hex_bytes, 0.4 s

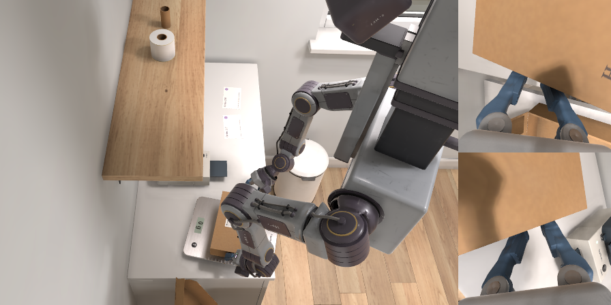R 124 1321 792, -67 67 -31, -73 -67 13, 16. L 81 1322 557, -47 79 39, 81 56 -15, 16. Base. Camera 2253, 4 80 59, 100 -5 0

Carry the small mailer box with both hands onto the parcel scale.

7AB7568CA800800800C717B28828DA800800800C71800800800
